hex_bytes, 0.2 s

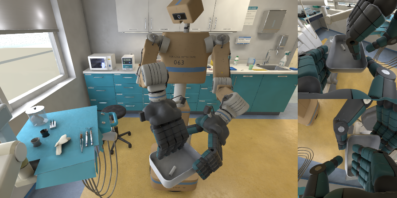R 61 392 393, 17 96 -22, 45 -27 -85, 29, tips 0 -29 181, 43 26 184, 14 26 184, -14 26 184, -43 26 184. L 139 411 369, -73 53 -42, -49 2 87, 114, tips 0 69 181, 43 -71 184, 14 -71 184, -14 -71 184, -43 -71 184. Camera 490, 0 45 89, 100 0 0

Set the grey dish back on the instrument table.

8037E985C800800800E0F80081A8008007E68008007E68008007E68008007E68008008008008008008005D9800800800800800800800800800800800800800800800
